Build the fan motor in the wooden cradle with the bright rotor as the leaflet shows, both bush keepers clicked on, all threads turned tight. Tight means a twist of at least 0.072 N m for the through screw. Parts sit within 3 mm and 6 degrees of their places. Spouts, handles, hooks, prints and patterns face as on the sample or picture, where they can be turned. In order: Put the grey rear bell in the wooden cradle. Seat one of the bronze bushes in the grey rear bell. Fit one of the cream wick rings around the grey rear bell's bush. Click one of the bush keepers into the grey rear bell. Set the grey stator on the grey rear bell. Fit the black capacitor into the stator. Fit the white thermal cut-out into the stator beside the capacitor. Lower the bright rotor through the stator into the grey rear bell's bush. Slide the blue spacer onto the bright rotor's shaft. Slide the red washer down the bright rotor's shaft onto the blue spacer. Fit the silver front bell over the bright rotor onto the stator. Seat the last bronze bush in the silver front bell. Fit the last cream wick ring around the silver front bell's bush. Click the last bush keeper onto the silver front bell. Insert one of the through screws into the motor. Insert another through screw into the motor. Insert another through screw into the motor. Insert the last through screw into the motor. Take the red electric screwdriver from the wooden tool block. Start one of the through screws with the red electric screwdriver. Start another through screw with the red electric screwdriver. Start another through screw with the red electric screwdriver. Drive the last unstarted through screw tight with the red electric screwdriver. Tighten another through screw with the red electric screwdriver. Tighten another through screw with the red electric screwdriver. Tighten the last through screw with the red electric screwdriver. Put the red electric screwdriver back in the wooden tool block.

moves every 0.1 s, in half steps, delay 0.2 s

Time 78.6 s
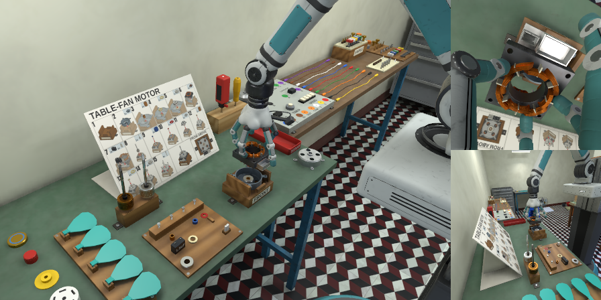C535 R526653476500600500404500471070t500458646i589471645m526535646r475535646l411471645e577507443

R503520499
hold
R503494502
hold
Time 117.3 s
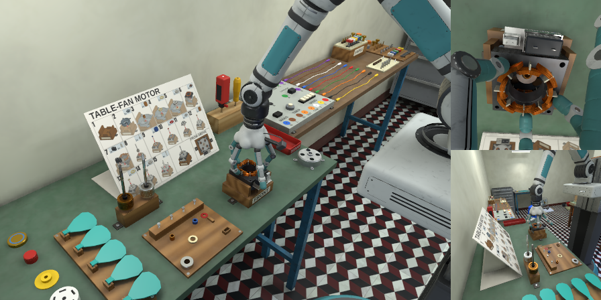C535 R524665470500600500400500502073t500456647i608465633m526536647r474536647l388463629e569514444

Ri496501503r513482493l506502505
Ri496501503m487482493l506502505
Rl506502505
Ri499500500l506502504
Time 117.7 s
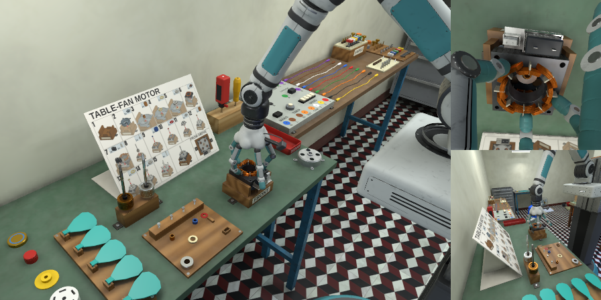C535 R524665470500600500400500502069t500458646i602467639m525535646r475534646l394466634e569514444

Rl506502504
Rl507502504
Ri503499498l507502504
R503496499r512482493l507502504
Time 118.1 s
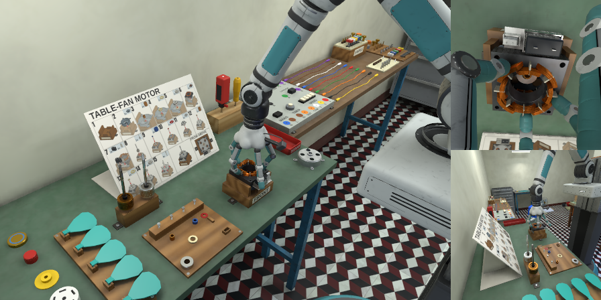C535 R524665470500600500400500502069t500458646i596469642m525535646r475534646l401468639e569514444

Rl506502503
Ri503499498l505502503
hold
R502496501
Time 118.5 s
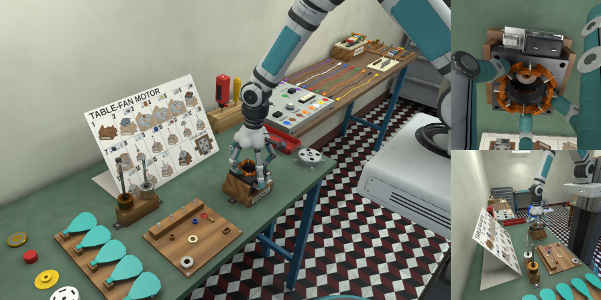C535 R524665470500600500400500502069t500458646i598468641m525535646r475534646l408470644e569514444

hold
R504496498500502500500
R505496496
hold
hold
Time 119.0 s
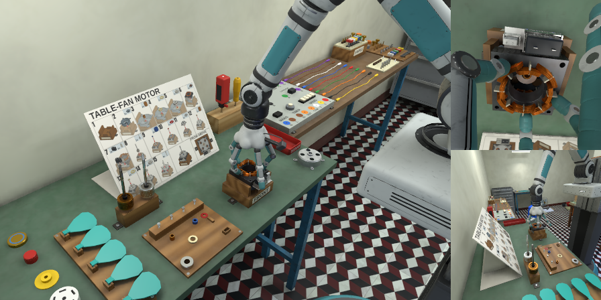C535 R524665470500600500400500502069t500458646i599468641m525535646r475534646l411471645e569514444

hold
Rt500524491m489482493
Rt500512497m495491498r506491498
Rt500499500m500500501r500500501
Rm500501500r500501500
Rm500501500r500501500
Rt500500499m500501499r500501499
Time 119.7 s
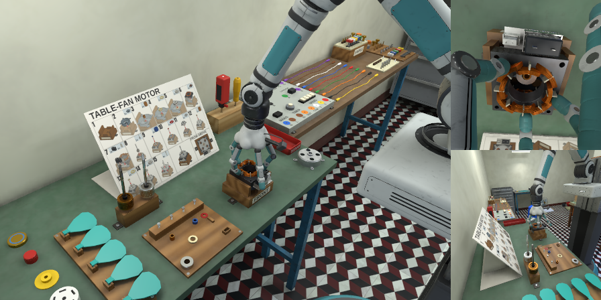C535 R524665470500600500400500502070t500457647i599468641m525535647r475535647l411471645e569514444

Rt500499499m501501499r499501499
Rt500495500i502499499m503504500r497504500l497499499
Rt500494500i506498495m504504500r497504500l487496493
Rt500496500i506498496l485495491
Rt500498500i508498494l488496492
Ri509497492l491497493
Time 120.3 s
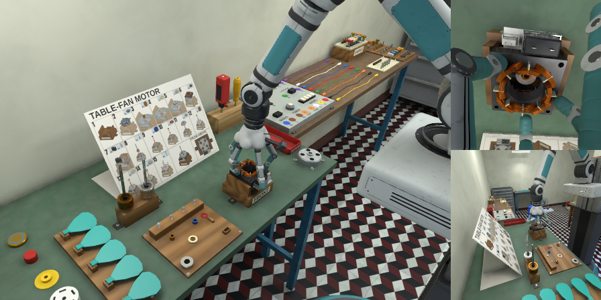C535 R524664470500600500400500502080t500452646i600467640m528539647r472539647l407470644e569514444

Rl491497493
Rl492497493
Ri502499498
Ri505499495
